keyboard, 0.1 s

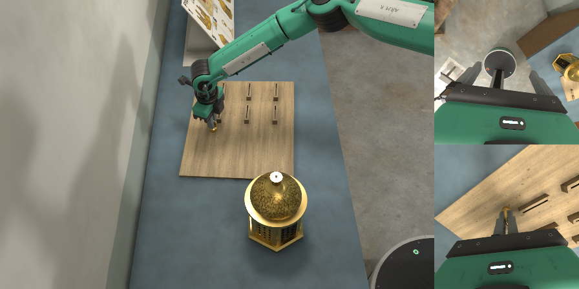R -116 983 815, 0 100 1, 47 -1 88, 6. L 302 625 89, 0 100 0, -65 0 76, 110. Base. Camera 1026, -8 80 59, 99 10 0

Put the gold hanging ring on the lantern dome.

R> x5
